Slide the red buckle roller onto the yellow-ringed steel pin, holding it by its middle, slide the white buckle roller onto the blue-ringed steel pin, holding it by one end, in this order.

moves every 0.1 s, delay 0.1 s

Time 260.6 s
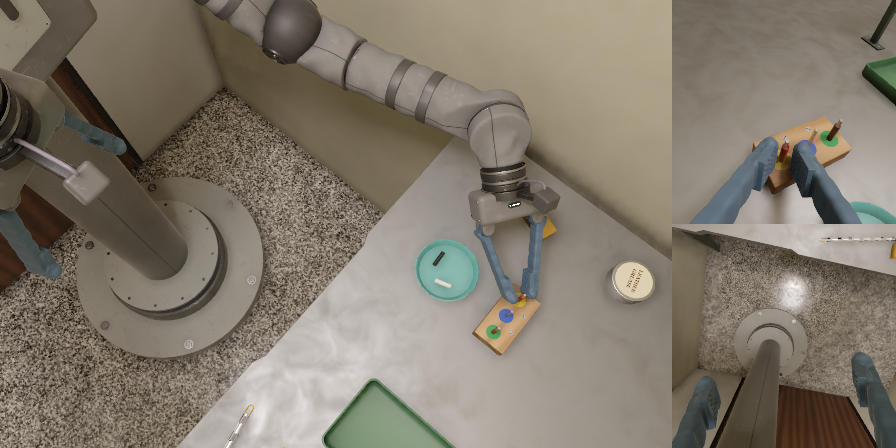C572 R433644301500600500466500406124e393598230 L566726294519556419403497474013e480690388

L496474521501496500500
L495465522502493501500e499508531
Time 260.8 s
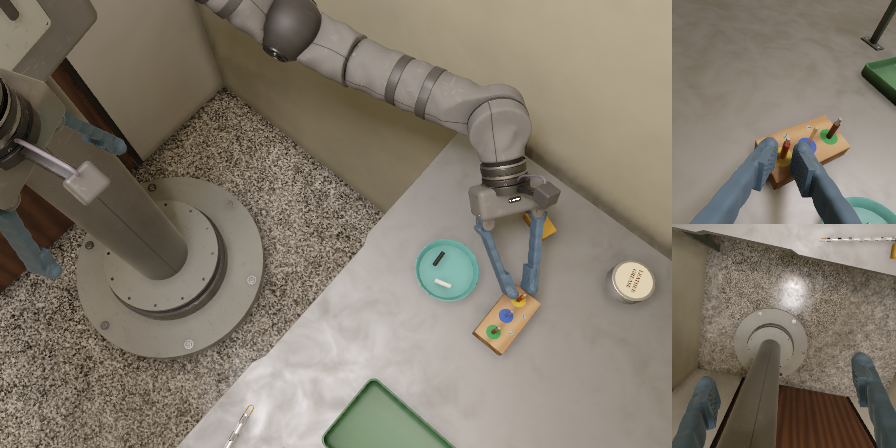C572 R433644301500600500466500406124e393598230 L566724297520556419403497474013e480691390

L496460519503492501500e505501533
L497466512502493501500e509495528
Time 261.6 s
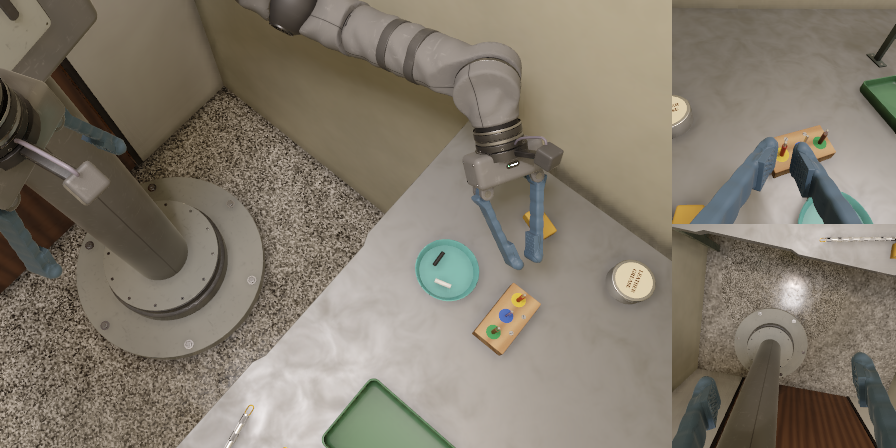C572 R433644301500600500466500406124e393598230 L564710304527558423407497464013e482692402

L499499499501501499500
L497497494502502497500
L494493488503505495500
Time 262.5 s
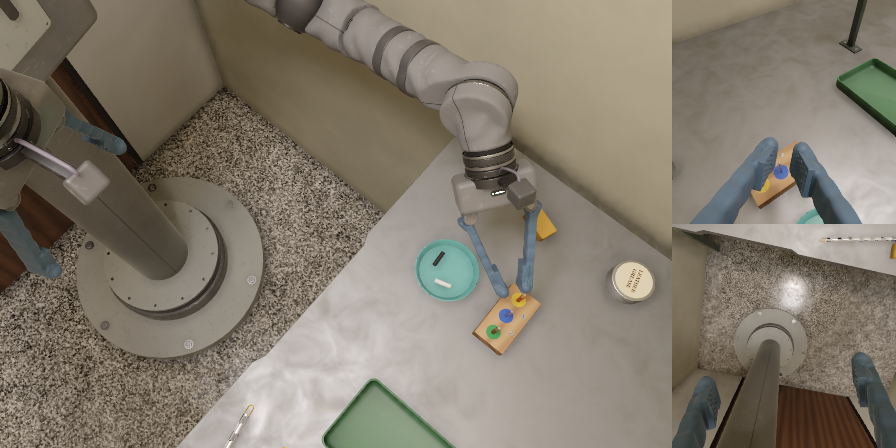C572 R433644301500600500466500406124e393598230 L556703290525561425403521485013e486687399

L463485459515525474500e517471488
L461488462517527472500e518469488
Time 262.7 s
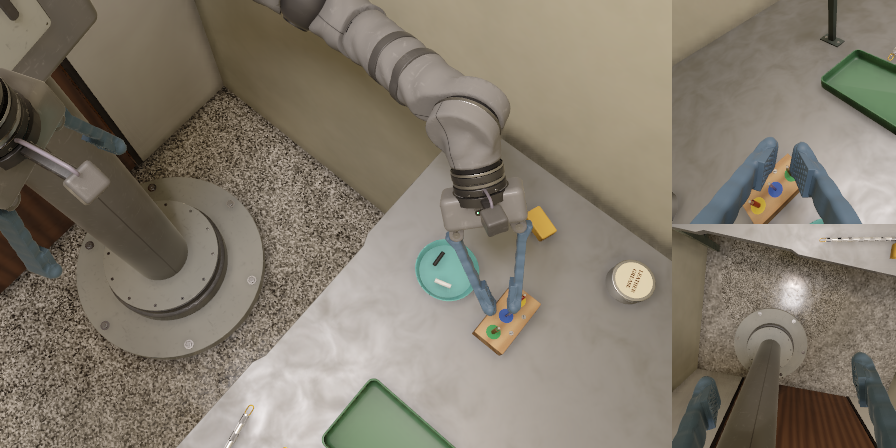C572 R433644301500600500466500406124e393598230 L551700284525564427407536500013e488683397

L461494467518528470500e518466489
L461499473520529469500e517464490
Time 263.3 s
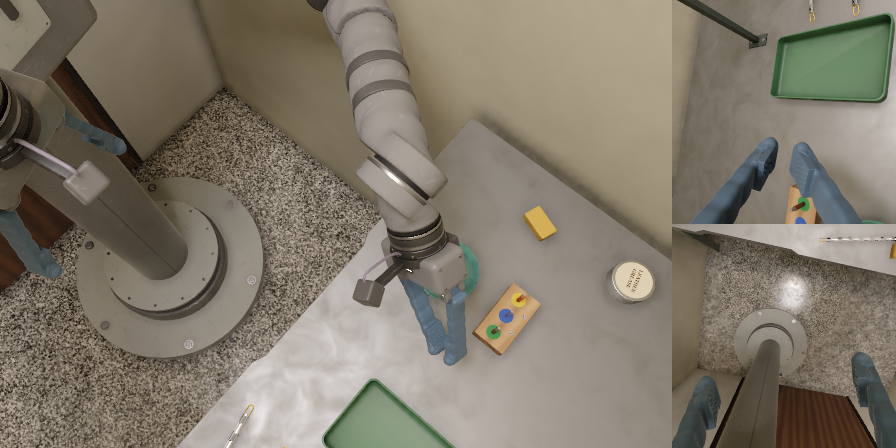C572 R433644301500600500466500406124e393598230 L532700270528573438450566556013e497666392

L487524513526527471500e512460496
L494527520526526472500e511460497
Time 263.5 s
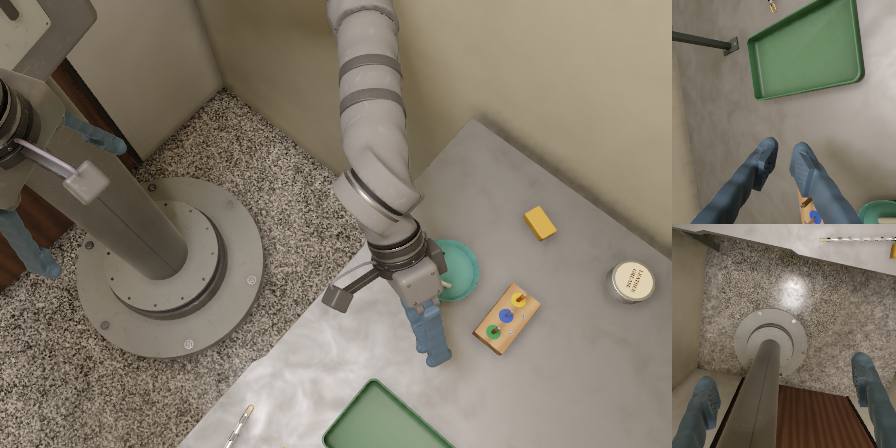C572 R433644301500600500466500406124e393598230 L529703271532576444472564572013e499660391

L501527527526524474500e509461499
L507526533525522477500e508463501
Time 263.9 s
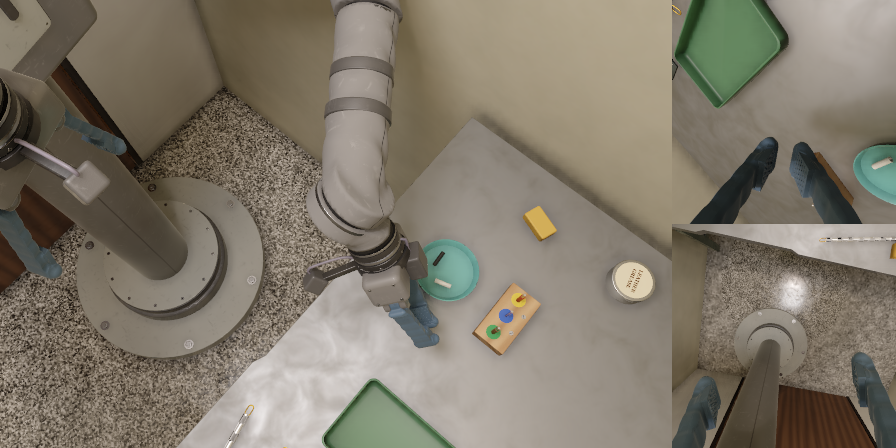C572 R433644301500600500466500406124e393598230 L529712280542579457512543590013e502647390

L518518539522515484500e504470502
L518514538520512486500e503474502
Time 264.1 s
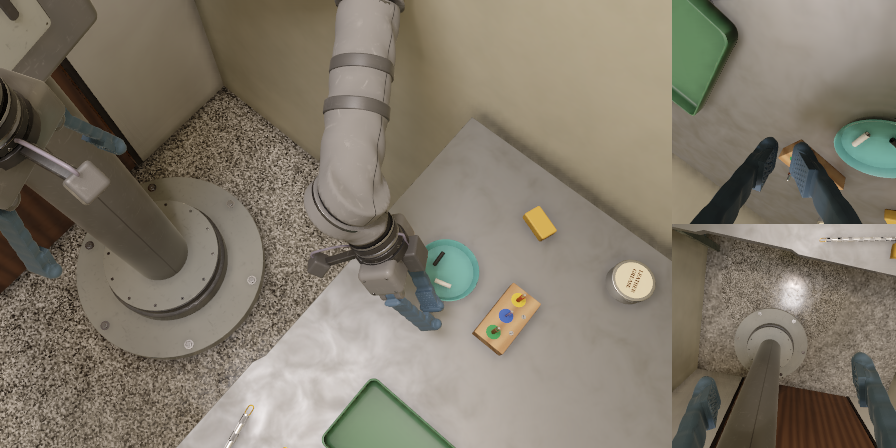C572 R433644301500600500466500406124e393598230 L532716287548580462525529592013e503642391

L518511535518510489500e502477502
L515509531515508491500e501481502
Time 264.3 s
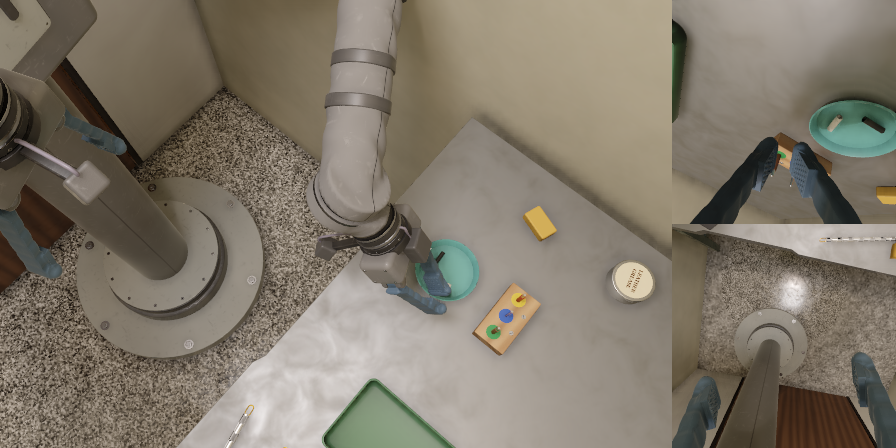C572 R433644301500600500466500406124e393598230 L535718293551579468533516593013e504637392

L513506524512506493500e501485501
L509504518508504495500e500489501
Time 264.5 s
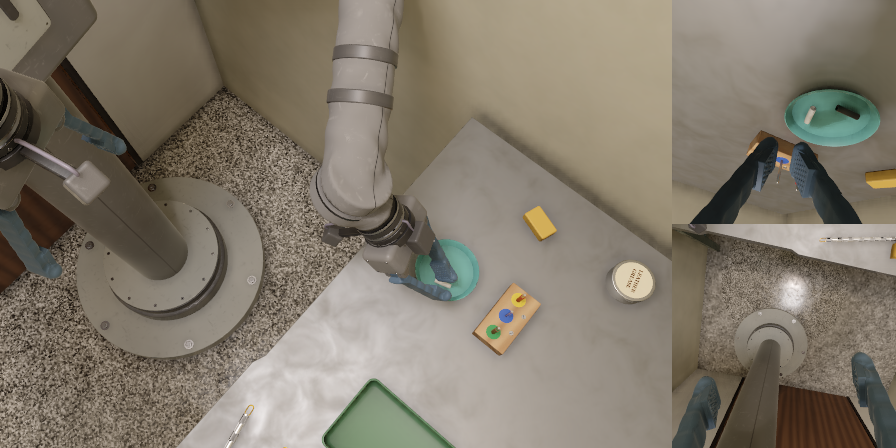C572 R433644301500600500466500406124e393598230 L538720298554579472538507592013e504634392

L506502511505502497500
hold
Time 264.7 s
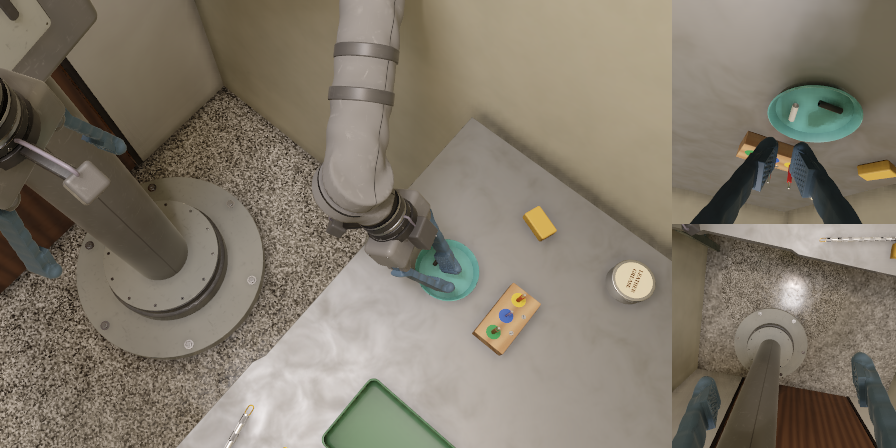C572 R433644301500600500466500406124e393598230 L539720301556579474541501591013e504632392

hold
hold
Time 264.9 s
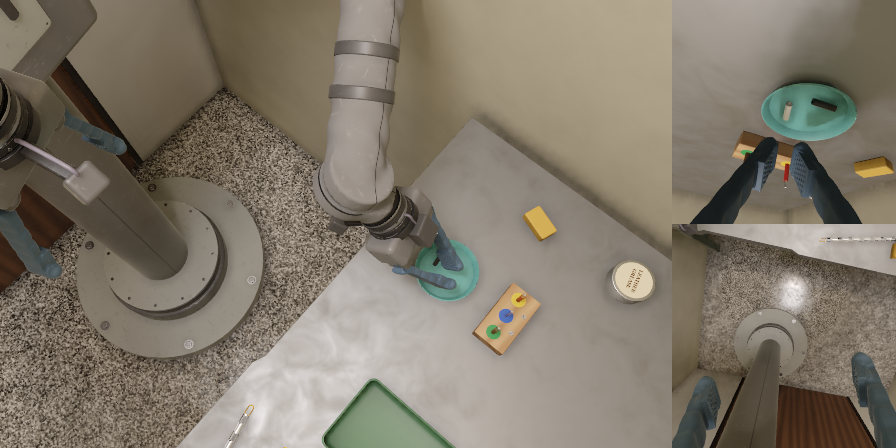C572 R433644301500600500466500406124e393598230 L540720302556579475541500591013e504631392

L500508500
L500517500
L500524500
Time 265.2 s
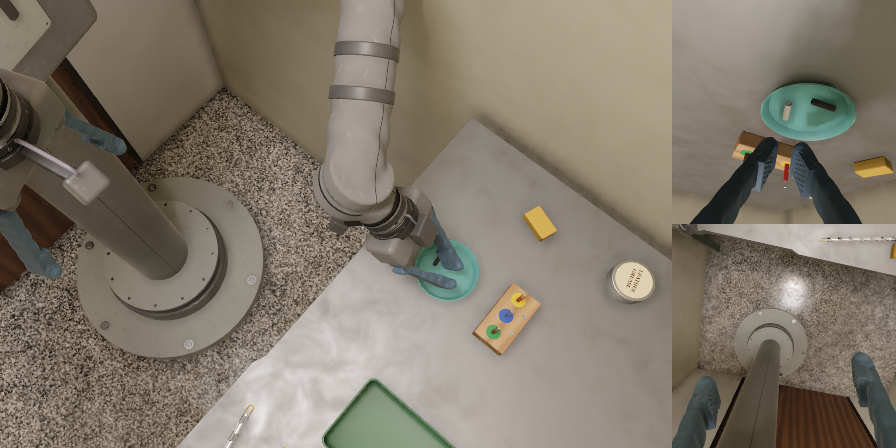C572 R433644301500600500466500406124e393598230 L540721302556579475541500591013e504631392

L500524500
L499521500
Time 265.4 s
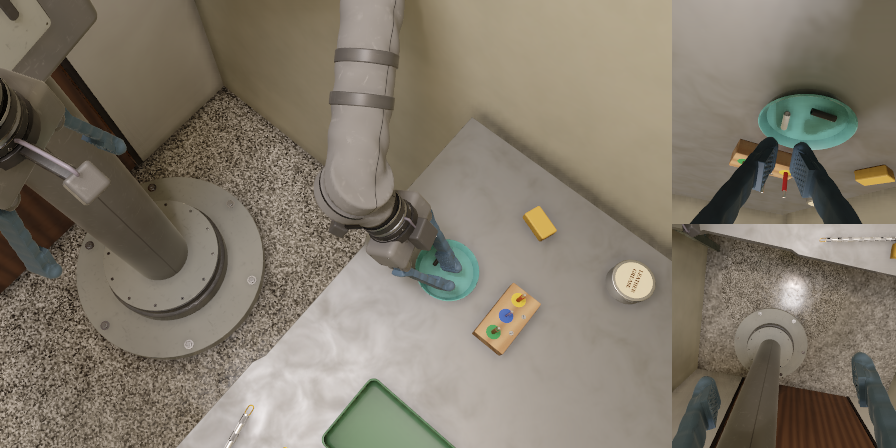C572 R433644301500600500466500406124e393598230 L540725302556579475541500591013e504634392

L500517500
L500513500
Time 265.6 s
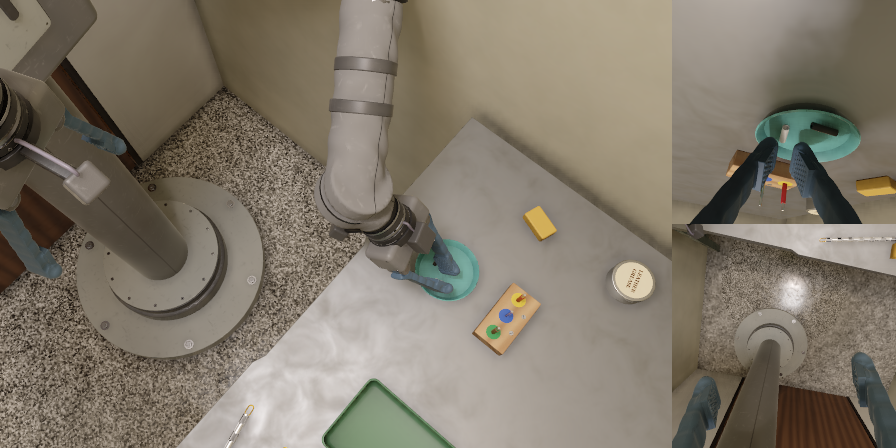C572 R433644301500600500466500406124e393598230 L540728302556579475541500591013e504637391

L500508500
L500504500
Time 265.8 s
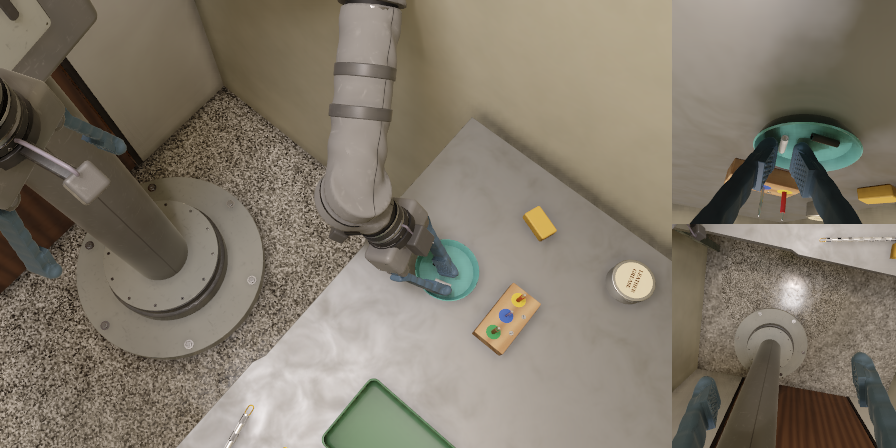C572 R433644301500600500466500406124e393598230 L540731302556579475541500591013e503638391

hold
hold
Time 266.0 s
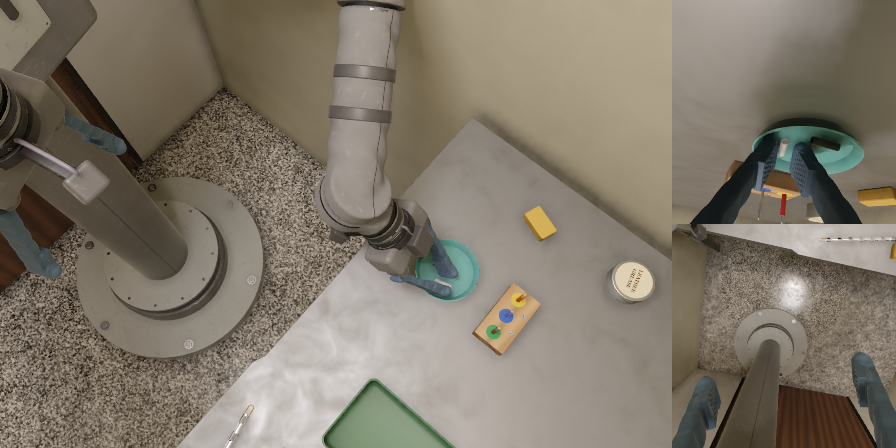C572 R433644301500600500466500406124e393598230 L540731302556579475541500591013e503639391

L500502500500500500493
hold
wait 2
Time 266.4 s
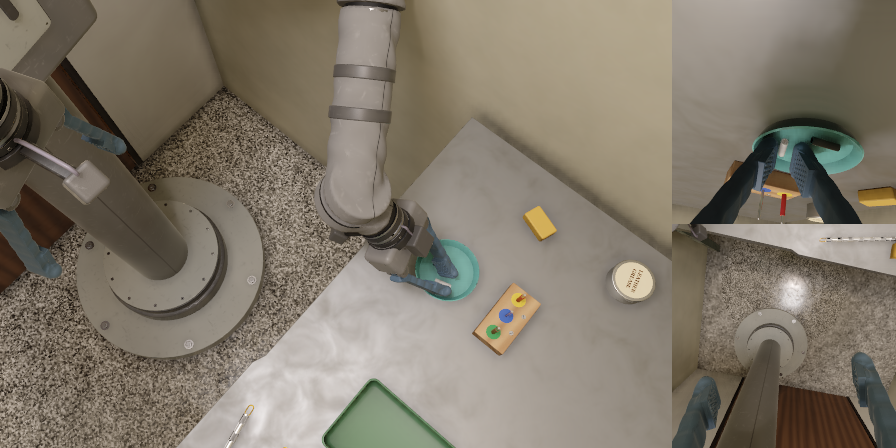C572 R433644301500600500466500406124e393598230 L540731302557579475541500591012e503639391

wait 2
L500500500
L500498501
L500493501
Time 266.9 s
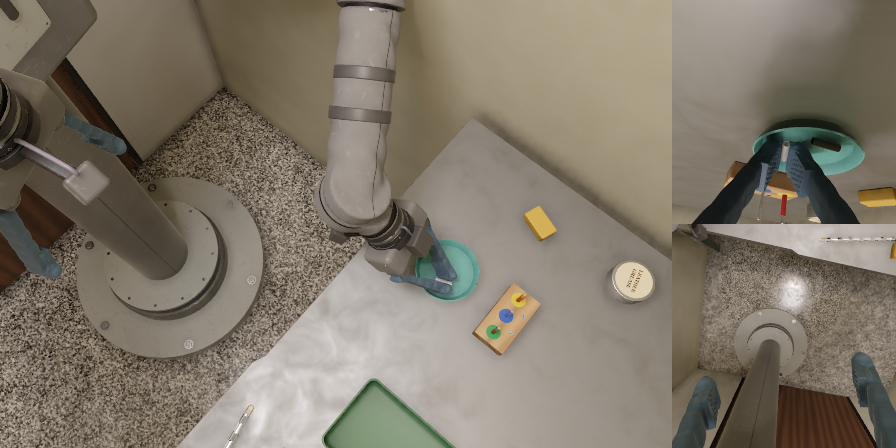C572 R433644301500600500466500406124e393598230 L540732301557579475541500591006e503639390

L500488500
L500487500
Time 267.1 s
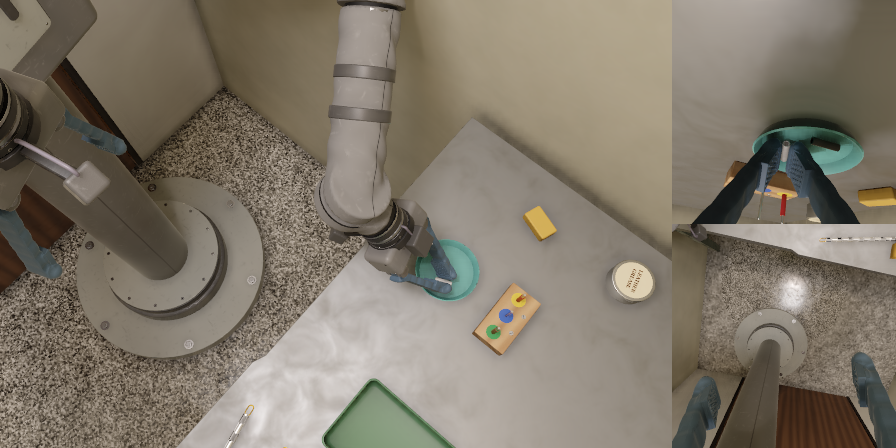C572 R433644301500600500466500406124e393598230 L540731302556579475541500591006e503638391

hold
L500496500
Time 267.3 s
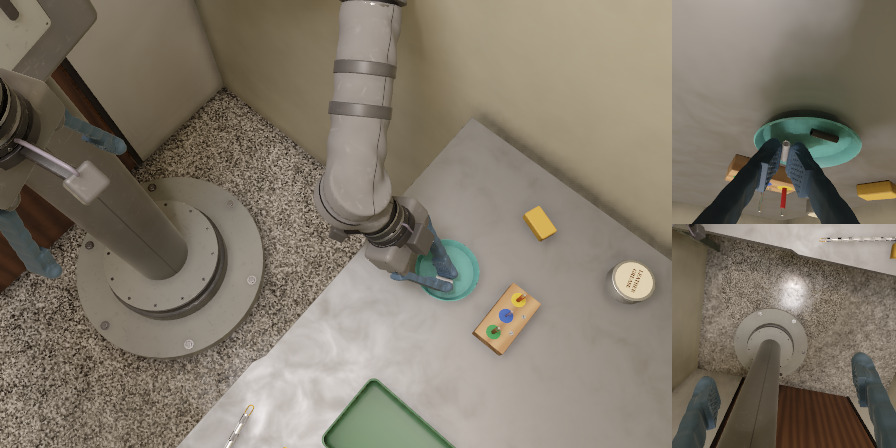C572 R433644301500600500466500406124e393598230 L540729302557579475541500591006e504637391

hold
hold
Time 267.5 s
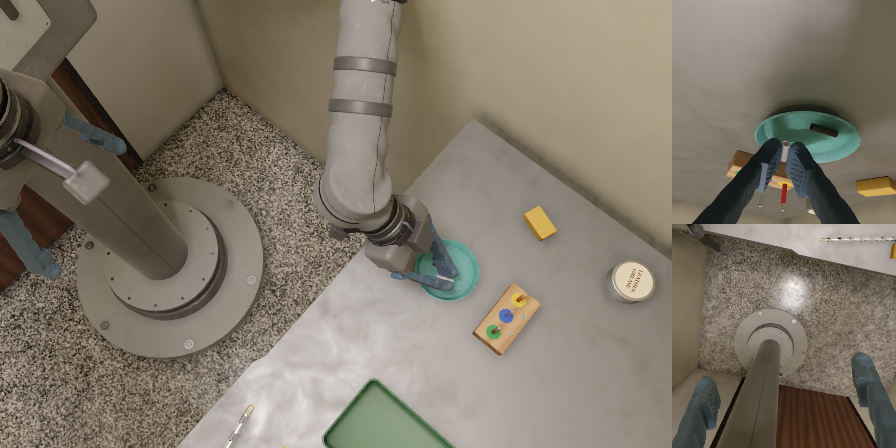C572 R433644301500600500466500406124e393598230 L540728302556579475541500591006e504636391

L500496500504506500500
L500492499510513500500
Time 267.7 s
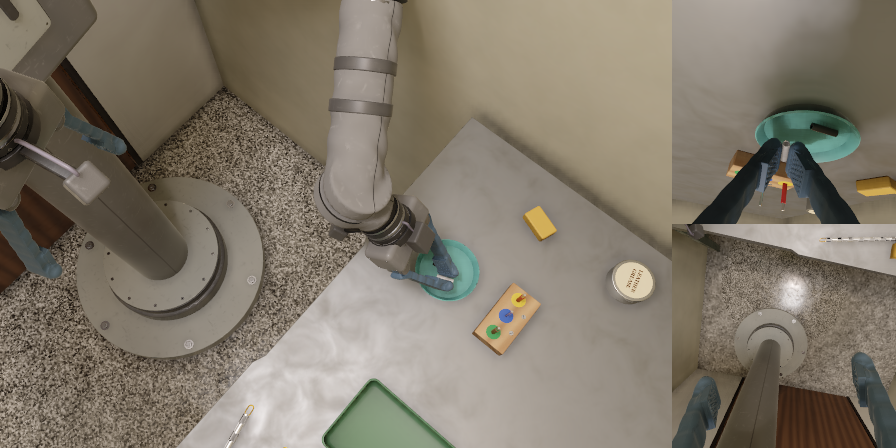C572 R433644301500600500466500406124e393598230 L540728302556579475541500591006e504636391

L502486498521527500500
L504481497530539500500
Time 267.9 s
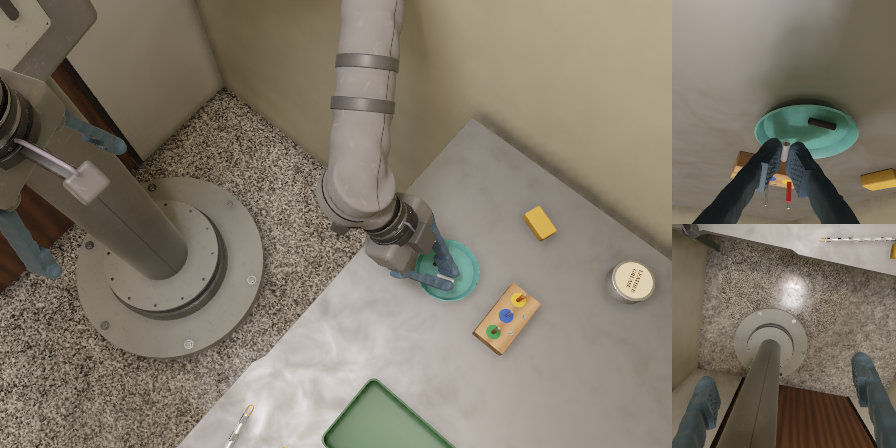C572 R433644301500600500466500406124e393598230 L540726302554580475549494587006e504635391

L507478495534549500500
L510477494534553499500
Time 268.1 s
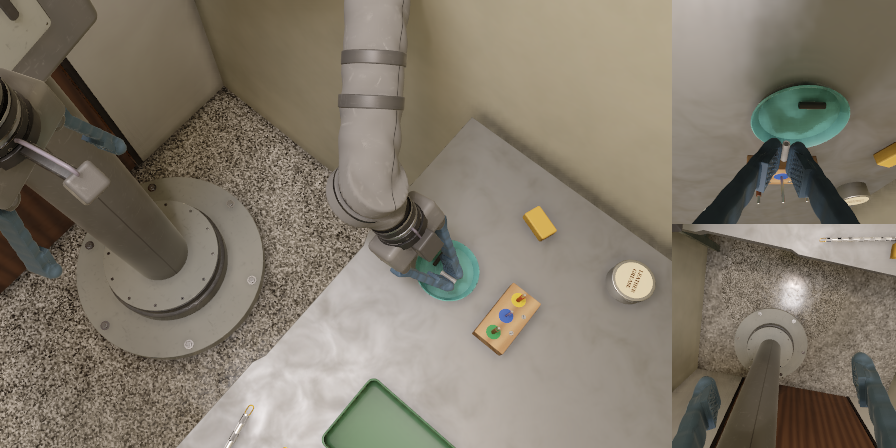C572 R433644301500600500466500406124e393598230 L540723301549584478567479571006e503630389

L513479492532555497500
L515482490530557495500
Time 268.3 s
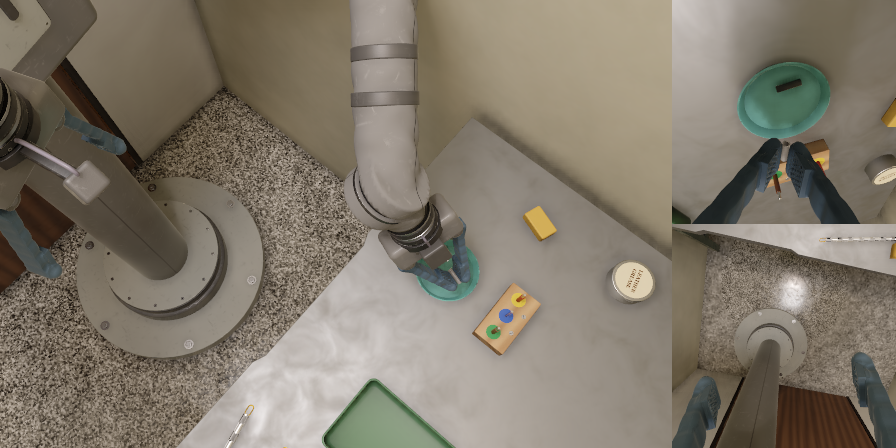C572 R433644301500600500466500406124e393598230 L542719300543588481585467542006e502624386

L518486488528557492500
L519488487527558489500
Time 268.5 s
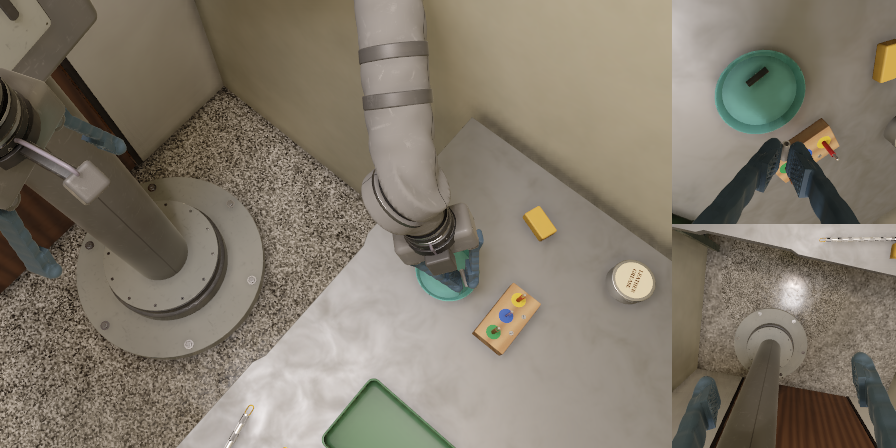C572 R433644301500600500466500406124e393598230 L545717298540590482592460507006e501620383

L520491487526557485500e495500486
L521493487525557481500e497503490
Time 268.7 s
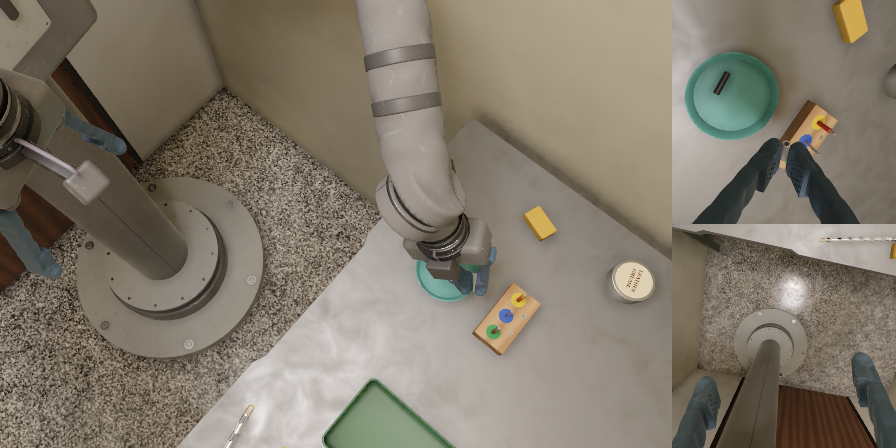C572 R433644301500600500466500406124e393598230 L548715296540590483585456471006e500619380

L521497487525556476500e499509495
L521499487525554472500e501511498
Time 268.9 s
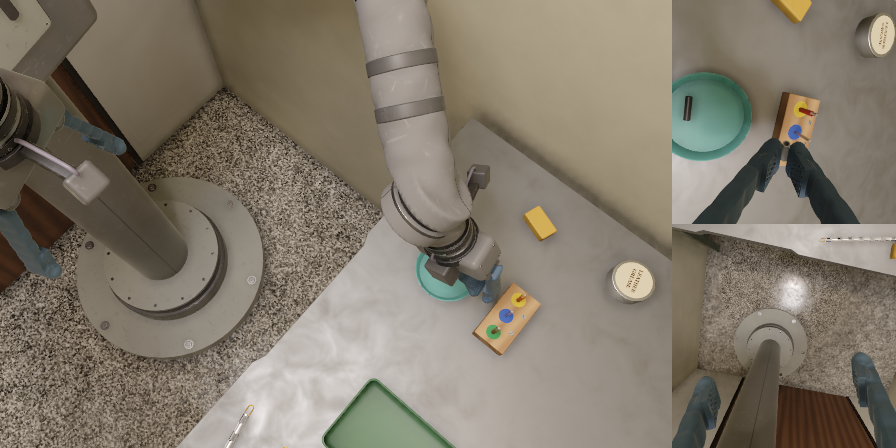C572 R433644301500600500466500406124e393598230 L551714294544588482565454440006e499619378

L520502488526552468500e500510496
L518503489528550464500e499510495
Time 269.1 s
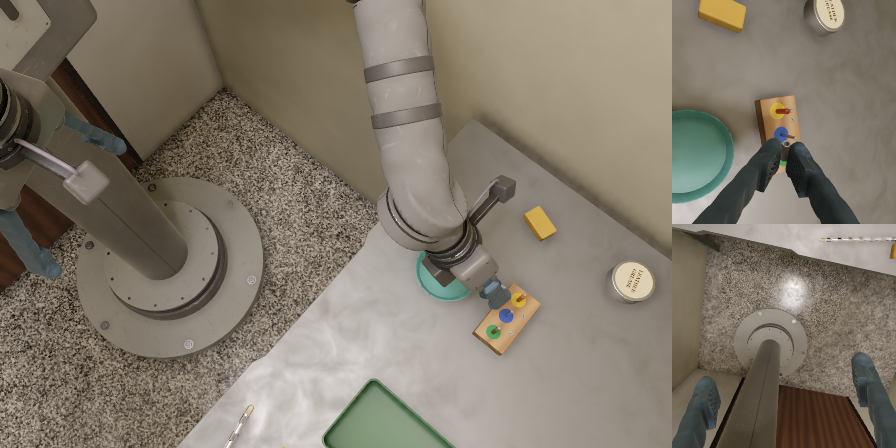C572 R433644301500600500466500406124e393598230 L555714292552583479535457417006e499621377

L515505490530547460500e496506488
L511506492531543458500e493505482
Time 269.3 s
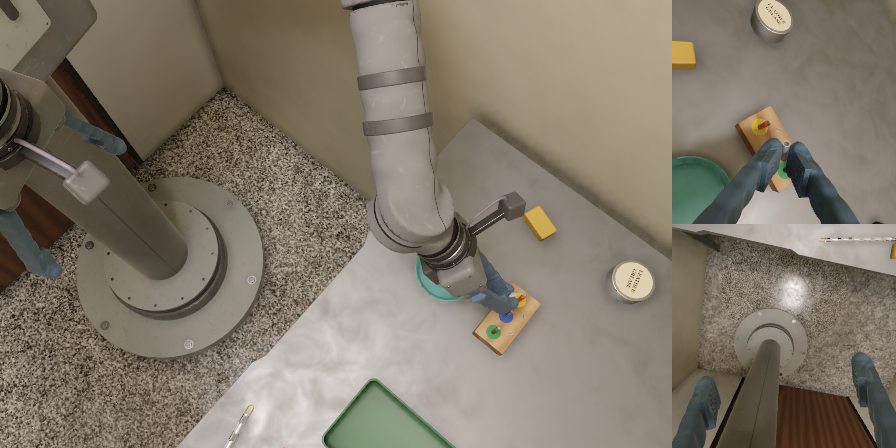C572 R433644301500600500466500406124e393598230 L558714290562575475501467405006e499623376

L507506494526533464500e493508483
L504506496519522473500e496512489
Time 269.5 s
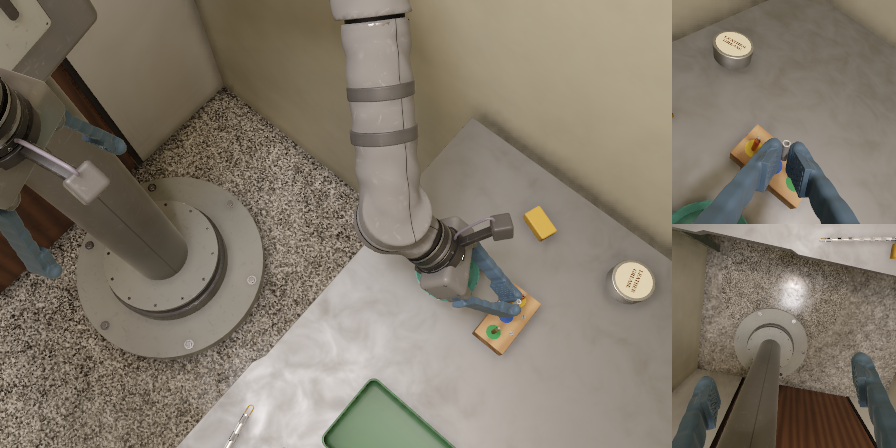C572 R433644301500600500466500406124e393598230 L560715289572563471472488405006e498624374

L503505498511512485500e498511495
L501504499505505493500e499508498
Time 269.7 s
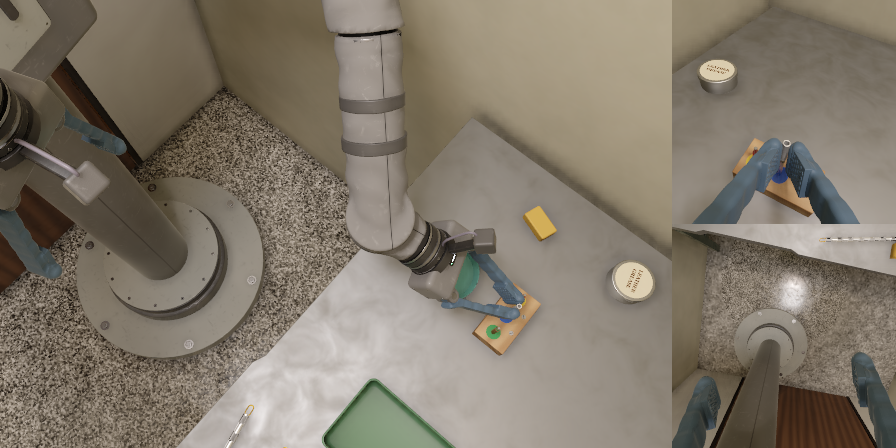C572 R433644301500600500466500406124e393598230 L561716288577555468460503408006e497625372

hold
L500501500
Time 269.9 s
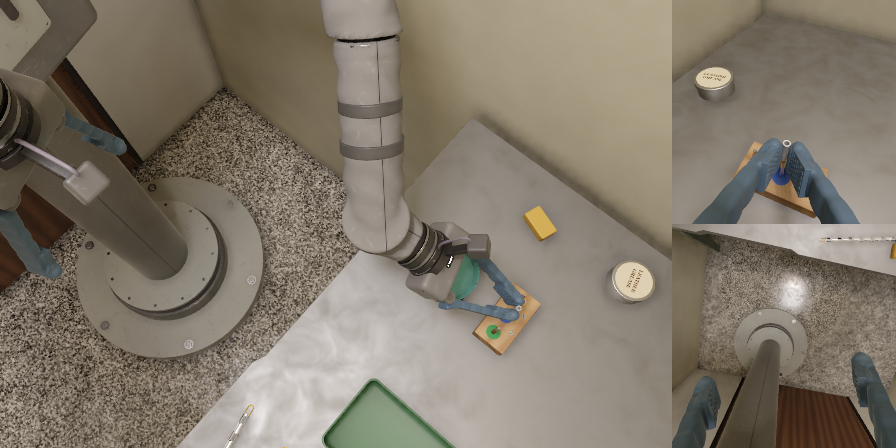C572 R433644301500600500466500406124e393598230 L561717288578554467458506410006e497627371

hold
hold
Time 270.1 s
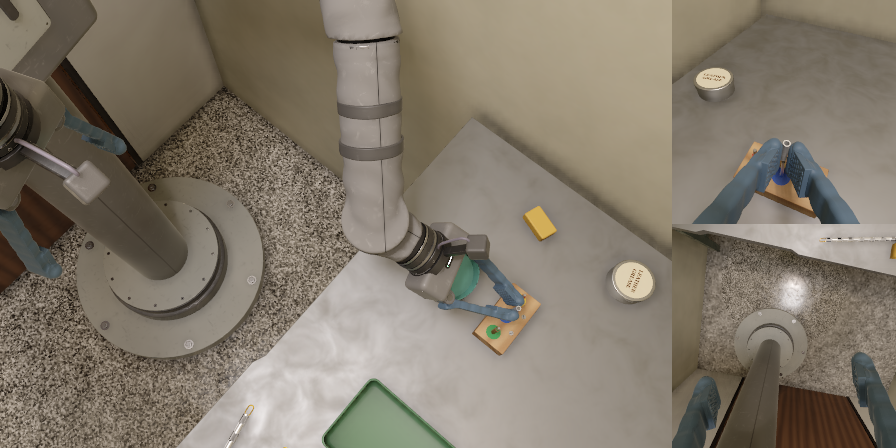C572 R433644301500600500466500406124e393598230 L561717288578553467458507410005e497627371

L499501500497496501500
L499501500495494502500
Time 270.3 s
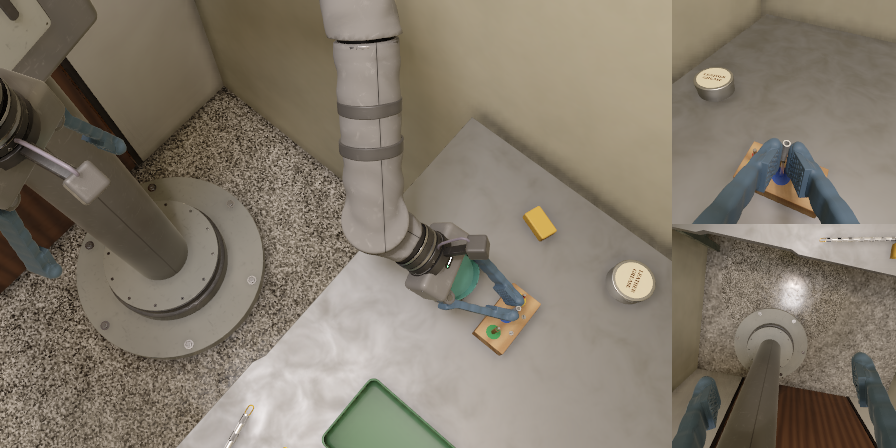C572 R433644301500600500466500406124e393598230 L561717288578553467458506410005e497627371

L499501500495494502500
L500501500
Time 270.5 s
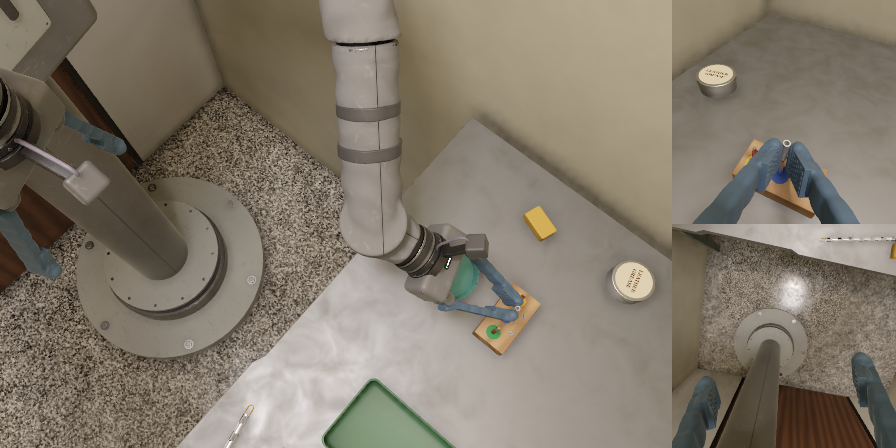C572 R433644301500600500466500406124e393598230 L561717288579553469461503408005e497628371

L500501500
L500501500
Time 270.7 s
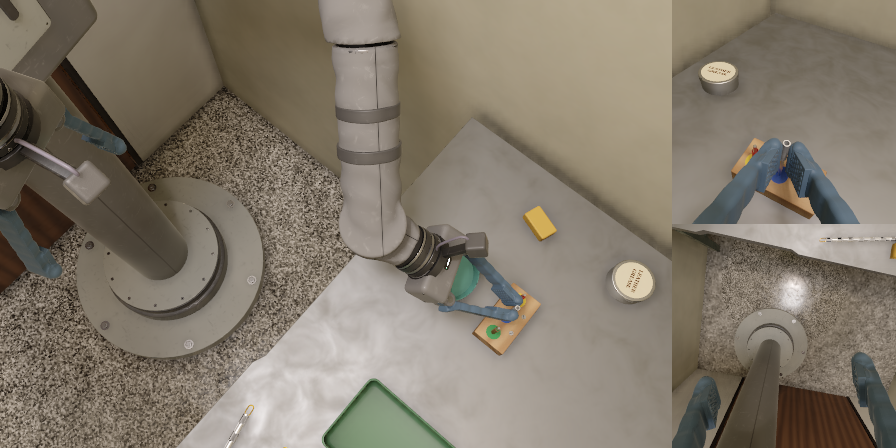C572 R433644301500600500466500406124e393598230 L561718288579553469463501407005e497628370

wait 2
L500501500
hold
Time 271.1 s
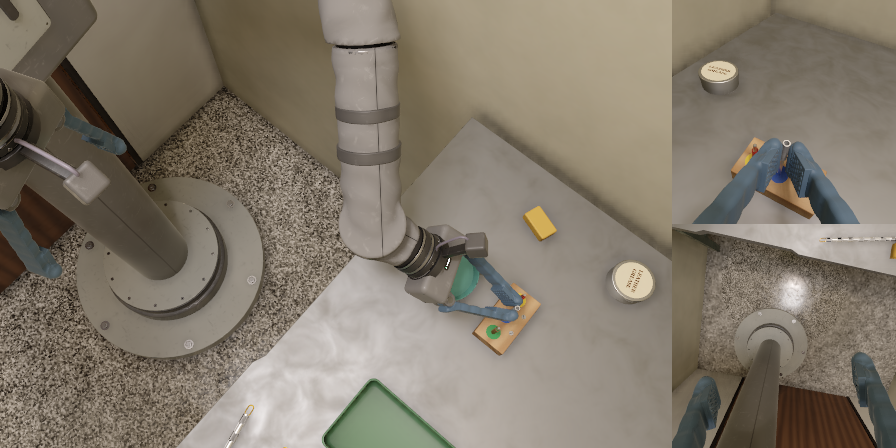C572 R433644301500600500466500406124e393598230 L561718288579553469463501407005e497628370

L499502500
L499502500
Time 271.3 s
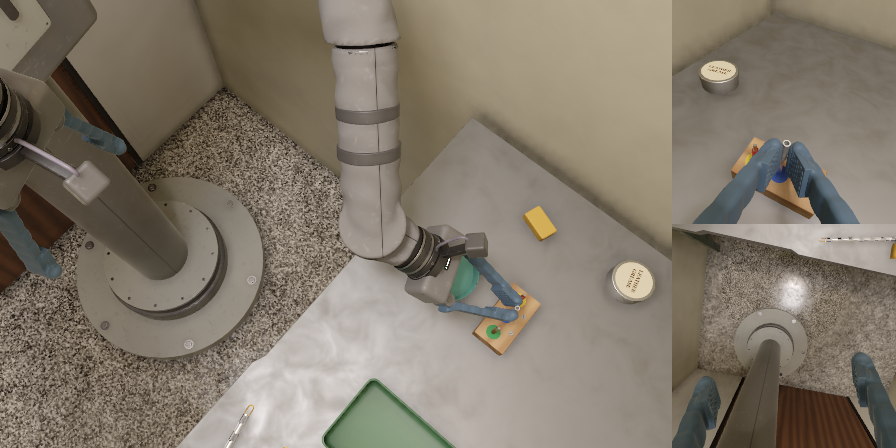C572 R433644301500600500466500406124e393598230 L561718288579553469463501407005e497629370

L500503500
L500504500
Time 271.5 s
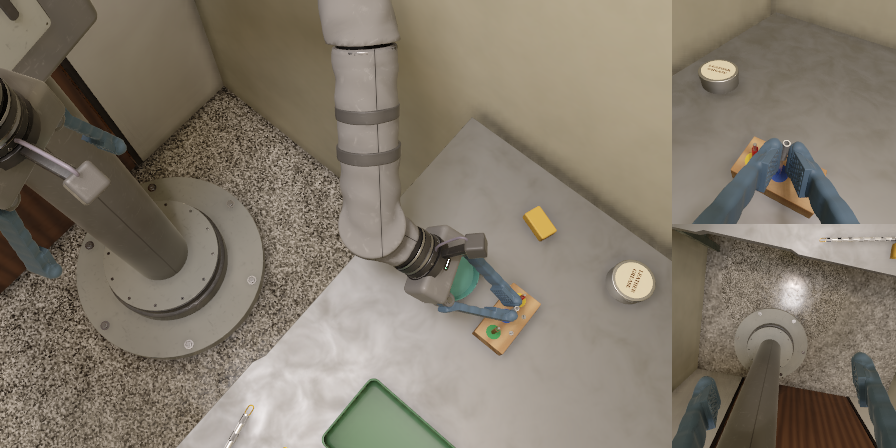C572 R433644301500600500466500406124e393598230 L560718288579553469463501407005e497629370

L500507500
L500510500
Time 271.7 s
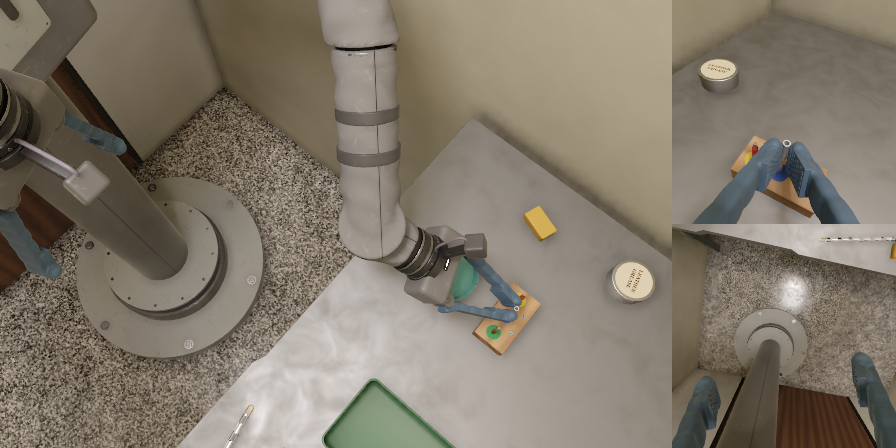C572 R433644301500600500466500406124e393598230 L561719288579553469463501407005e497629370

L500512500e498507495
L500513500e497506494
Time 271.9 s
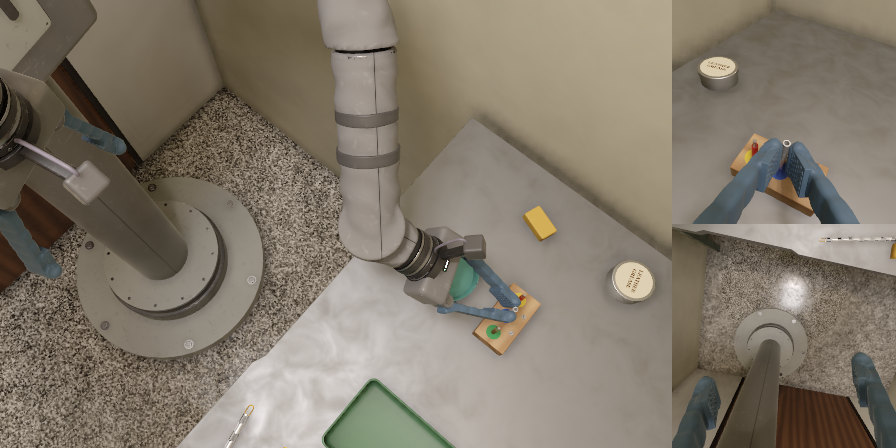C572 R433644301500600500466500406124e393598230 L560720288579553469463501407005e497630370

L500512500e497505493
L500512500e497506494
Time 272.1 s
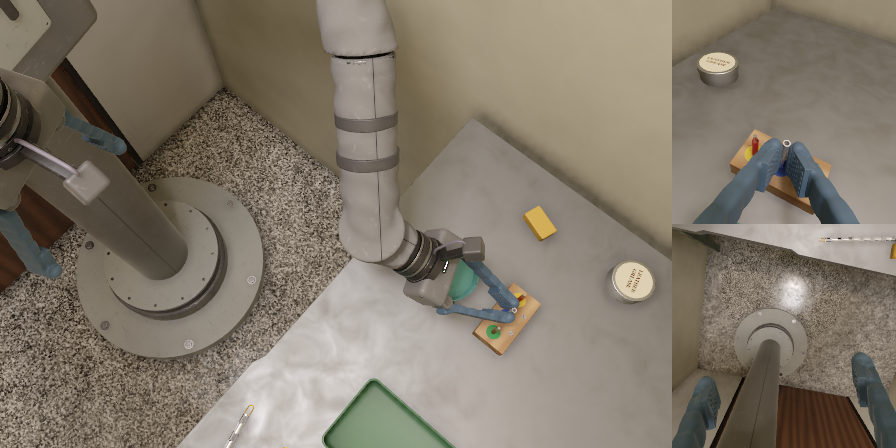C572 R433644301500600500466500406124e393598230 L561722288579553469463501407005e496632369

L500509500e498505495
L500507500e498504497
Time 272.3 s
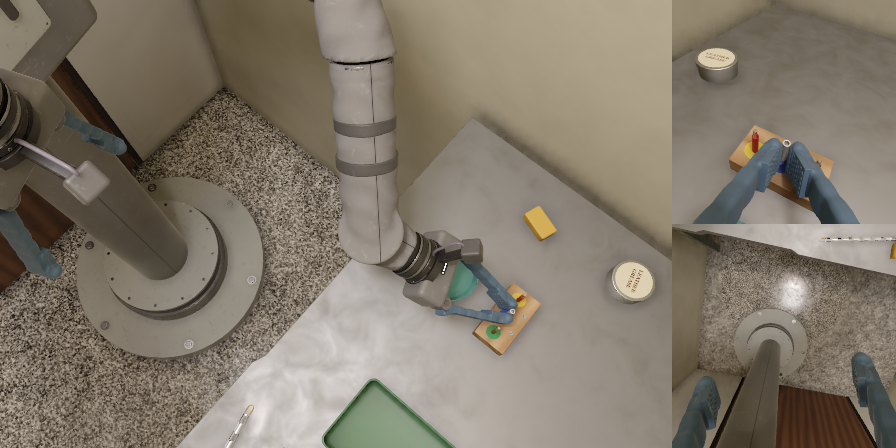C572 R433644301500600500466500406124e393598230 L560724288579553469463501407005e496633368

hold
hold
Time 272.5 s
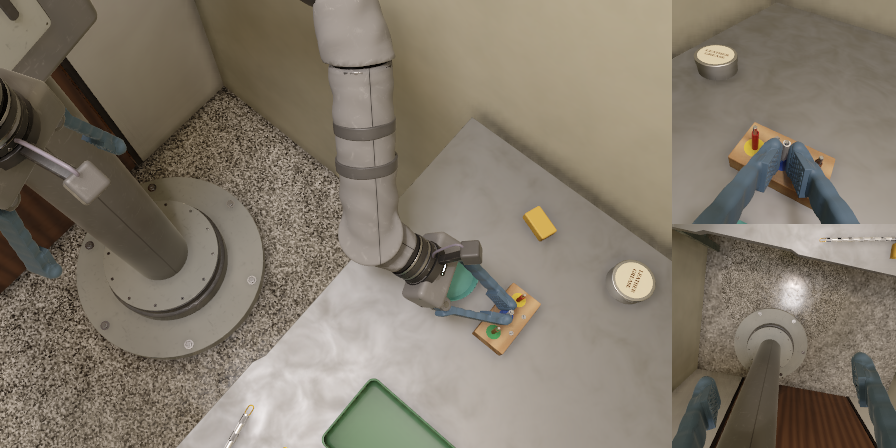C572 R433644301500600500466500406124e393598230 L561726288579553469463501407005e495633367

hold
L500501500500500501507
hold
